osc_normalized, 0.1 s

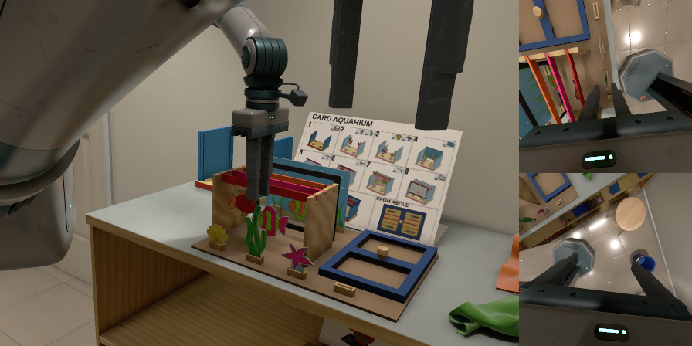R 419 -386 384, 0 -1 -100, 0 -100 1, 128. L 469 50 158, 0 0 -100, -81 -58 -1, 27. Base. Camera 174 -728 423, 34 90 -26, 94 -34 5

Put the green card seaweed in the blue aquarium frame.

[0.000, 0.000, 0.000, 0.000, 0.000, 0.000, -1.00, -0.002, -0.001, -0.066, 0.000, 0.000, 0.000, 0.58, 0.000, 0.000, 0.000]
